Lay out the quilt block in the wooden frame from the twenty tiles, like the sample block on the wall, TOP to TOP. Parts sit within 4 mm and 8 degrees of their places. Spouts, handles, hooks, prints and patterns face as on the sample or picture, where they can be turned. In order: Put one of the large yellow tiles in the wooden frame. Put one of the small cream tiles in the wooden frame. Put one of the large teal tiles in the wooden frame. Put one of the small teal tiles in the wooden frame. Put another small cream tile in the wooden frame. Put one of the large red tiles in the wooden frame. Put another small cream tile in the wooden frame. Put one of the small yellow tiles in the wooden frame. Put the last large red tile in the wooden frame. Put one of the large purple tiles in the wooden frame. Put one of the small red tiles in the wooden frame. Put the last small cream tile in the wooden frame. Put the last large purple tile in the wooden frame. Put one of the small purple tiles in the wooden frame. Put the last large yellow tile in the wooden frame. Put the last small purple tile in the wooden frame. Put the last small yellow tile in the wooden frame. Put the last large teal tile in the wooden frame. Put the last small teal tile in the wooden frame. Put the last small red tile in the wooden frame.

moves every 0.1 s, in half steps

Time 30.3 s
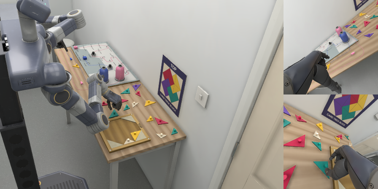C535 R480760575501600500600499498017t515524624i515569625m506543574r490540566l479539559e464723499 L375717667500600500411500455072t515512623i515394624m506456574r490460566l478461560e417645634

R500500496
R498512496t500508500i500491500
R498526496t500511500i501488500
R498530496t500510500
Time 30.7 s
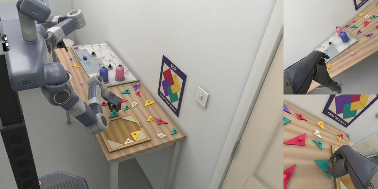C535 R480763574500600500600500498004t515533624i516560626m506544574r490540566l479539559e463724498 L375717667500600500411500455072t515512623i515394624m506456574r490460566l478461560e417645634

R498524496502498502500t500502500i500496499
R498514496t500500501i500498500
R498504496500500500500t500501499i500497499
R498500498t501505498i501494498m500500497r500500498l500500498
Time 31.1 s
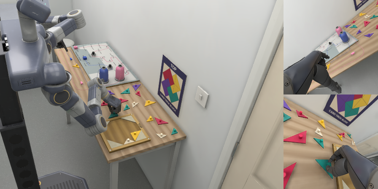C535 R479766574500600500600500499002t515533624i516558625m506544574r490540566l479539559e462725497 L375717667500600500411500455072t515512623i515394624m506456574r490460566l478461560e417645634

Rr500500497
Rt501506499m500500497r500500497l501500497
Rt500505499m500500497r500500497
R500496498m500500497r500500497l500501498
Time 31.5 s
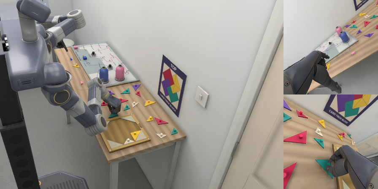C535 R479766574500600500600500499002t515534624i516557625m506544570r490540562l479539556e462725497 L375717667500600500411500455072t515512623i515394624m506456574r490460566l478461560e417645634

R500480498m500500497l500501498
R500464496500498500500
R506458494500490500500m500500498r500501499l500501499
R515458491500480500500e521494481
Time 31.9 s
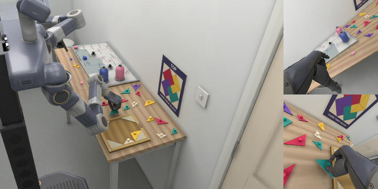C535 R481759574500600500600500504002t515534624i516557625m506544567r490541560l479541554e463724497 L375717667500600500411500455072t515512623i515394624m506456574r490460566l478461560e417645634

R529464484500470500500e524496464
R546472477500464500500e519500449
R552480471500462500500e514502441
R552486469500462500500e508504438
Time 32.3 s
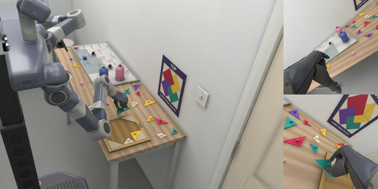C535 R490754569500600500595500530002t515534624i516557625m506544567r490541560l479541554e467724487 L375717667500600500411500455072t515512623i515394624m506456574r490460566l478461560e417645634

R548492467502464500500e504504440
R544494465502464500500
R539496460500462498500
R531496456500462498500
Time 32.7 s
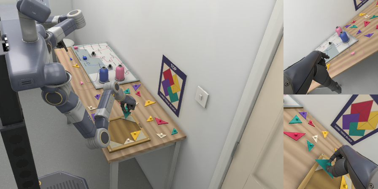C535 R500753562500600500583500556002t515534624i516557625m506544567r490541560l479541554e467725474 L375717667500600500411500455072t515512623i515394624m506456574r490460566l478461560e417645634

R521498453500464500500
R515500451500462500500
R508500446500462500500e484496443
R498500442500462500500e480496441
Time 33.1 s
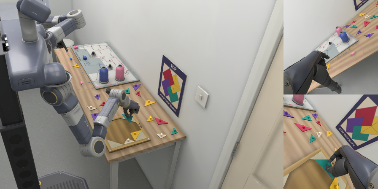C535 R503753551500600500564500576002t515534624i516557625m506544567r490541560l479541554e463725461 L375717667500600500411500455072t515512623i515394624m506456574r490460566l478461560e417645634

R488500437500464500500e474498442
R480500435500464500500
R474502432500462500500
R469504430500462500500
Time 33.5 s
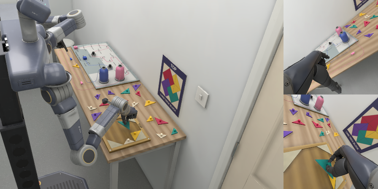C535 R498753537501600501541499591002t515534624i516557625m506544567r490541560l479541554e456725448 L375717667500600500411500455072t515512623i515394624m506456574r490460566l479461560e417646634

R463506425498462500500
R459508425498462502500
R460512433498466502500
R466514444498472500500
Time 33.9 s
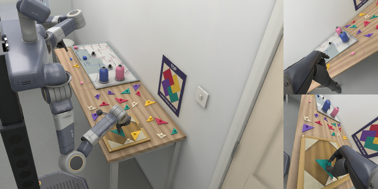C535 R490755523501600501516499599002t515534624i516557625m506544567r490541560l479541554e446722436 L375717667500600500411500455072t515512623i515394624m506456574r490460566l478461560e417646634

R477514460498478500500
R485514477500484502500
R493510489500492502500
hold
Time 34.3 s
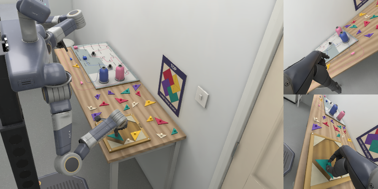C535 R487757519500600501506499600002t515534624i516557625m506544567r490541560l479541554e443720432 L375717667500600500411500455072t515512623i515394624m506456574r490460566l478461560e417646634

hold
hold
R500512498498502502500
R502526500
R502530500500502502500
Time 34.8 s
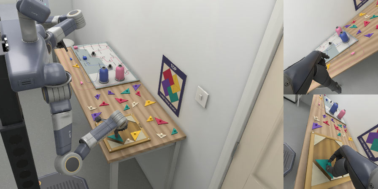C535 R487760519499600500507500600002t515534624i516557625m506544567r490541560l479541554e443720432 L375717667500600500411500455072t515512623i515394624m506456574r490460566l478461560e417646634

R500526498
R499516492
R501506488
R501500490t501505499r499501499
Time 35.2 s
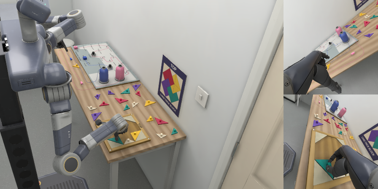C535 R488764518499600500508500600002t515534624i516557625m506544567r490541560l479541554e441721432 L375717667500600500411500455072t515512623i515394624m506456574r490460566l478461560e417646634

hold
hold
hold
R498500498
Rt500503499i500498499
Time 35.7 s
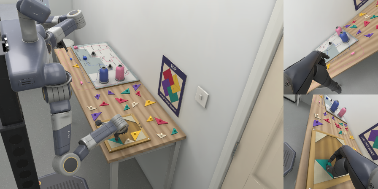C535 R488764517499600500508500600002t515534624i516557625m506544567r490542559l478541554e441720432 L375717667500600500411500455072t515512623i515394624m506456574r490460566l478461560e417646634

Rt499500500i500499500
R500500498t500498500i500501500
Rt500497500i500503500
Rt501496500i500504500
R498500498t500492500i499509500m500500502r500500502l500500501
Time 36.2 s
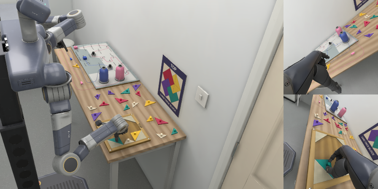C535 R488764517499600500508500600008t515530624i516561625m506544567r490542559l478541554e441720432 L375717667500600500411500455072t515512623i515394624m506456574r490460566l478461560e417646634

R498490498i499509500m500501503r500500503l501498503
R498474498m500501504r500501503l500499504
R510458503500502498500m500500502r500500502l501498503
R530448508500508494500m500500502r500500502l500500502
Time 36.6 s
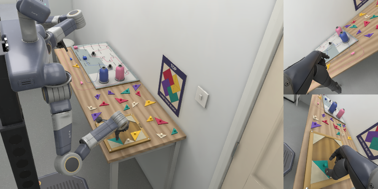C535 R490758518500600500509500600018t515524624i515569625m506545570r490542563l479539558e443720432 L375717667500600500411500455072t515512623i515394624m506456574r490460566l479461560e417646634

R555452516499512490500m500500502l500500502e551490511
R581468523499514488500r500500502e569488521
R596482528499516488500m500500502e572488529
R600492531499516488500r500499501e570486535
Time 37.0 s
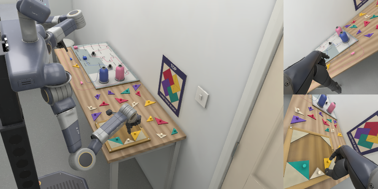C535 R508751524508600498520500598018t515524624i515569625m507544573r490542565l478539559e456718436 L376717667500600500411500455072t515512623i515394624m506456574r490460566l478461560e417646634

R602496531497516486500l501500500e568482537
R600498531497516486500m500499501r500499501e564480538
R602500529497518486500e561478540
R602500529497518486500e559476544
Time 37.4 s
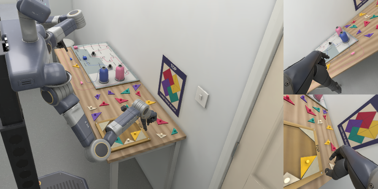C535 R531751531516598494532501595018t515524624i515569625m507544574r490541566l479539559e471713444 L375717667500600500411500455072t515512623i515394624m506456574r490460566l479461560e417645634

R602500529497518486500e557474548
R602502529495518486500e555470554
R602504529493518484500e550470559
R600508531493518484500e548468567
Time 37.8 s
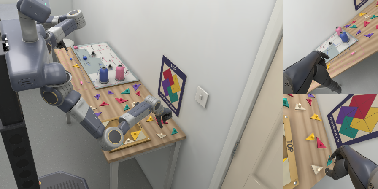C535 R554752538525596487544501590018t515524624i515569625m507543574r490541566l479539559e483706456 L375717667500600500411500455072t515512623i515394624m506456574r490460566l478461560e417645634

R592514528495518486500
R581522521495516488500
R559530514495512490500
R536532506497508492500
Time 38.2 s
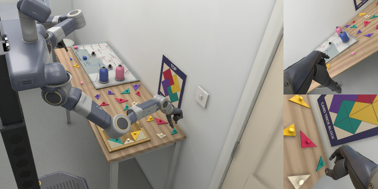C535 R569757543530594481553500585018t515524624i515569625m507543574r490541566l479539559e490701471 L375717667500600500411500455072t515512623i515394624m506456574r490460566l478461560e417645634

R516528499498506494500
hold
hold
hold
